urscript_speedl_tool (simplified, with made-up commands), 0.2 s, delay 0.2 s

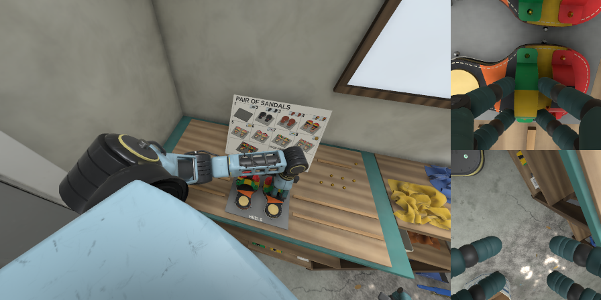R 425 604 -95, 13 98 13, 71 -18 68, 38, tips 19 -27 111, 19 27 111, -19 27 111, -19 -26 111. L 216 643 276, 1 100 0, 23 0 97, 19, tips 18 18 131, 19 -17 131, -19 -18 131, -19 17 131. Base. Head 46 53. Camera 1564, 0 80 60, 100 0 0

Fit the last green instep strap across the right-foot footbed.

right: speedl(in_tool([0.000, 0.000, 0.000, 0.00, 0.00, 0.00]), a=5)
right: rq_move(169)
right: set_thumb([0.000, 0.000, 0.000])
right: set_index([0.000, 0.000, 0.000])
right: set_middle([0.000, 0.000, 0.000])
right: set_ring([0.000, 0.000, 0.000])
left: speedl(in_tool([0.000, 0.000, 0.000, 0.00, 0.00, 0.00]), a=5)
left: rq_move(192)
left: set_thumb([0.000, 0.022, 0.001])
left: set_index([0.000, -0.017, 0.001])
left: set_middle([0.000, -0.016, 0.001])
left: set_ring([0.000, 0.022, 0.001])
set_base([0.000, 0.000, 0.00])
set_head([0.00, 0.00])
